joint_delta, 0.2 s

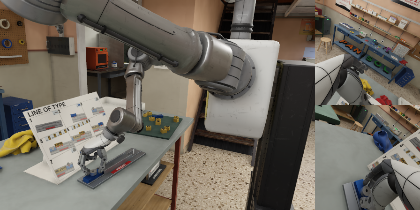R joints 91 16 -122 106 24 -53 120, 527 128 46, 1 -1 -100, 88 47 0, 30, tips 15 27 134, 26 74 135, 7 74 135, -11 43 71. L joints 97 72 -51 117 -107 78 -49, 582 101 588, 43 -70 -57, -80 -59 11, 104, tips 9 10 133, 25 -112 135, 6 -113 135, -11 -113 131. Torso joints 837. Base. Camera 59 791 542, 30 -91 -27, -94 -33 4

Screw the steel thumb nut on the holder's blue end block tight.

R500545473452381744344499t500500500i499499499m500500499r500500500 L498501500502499499501500 T501 B500500500
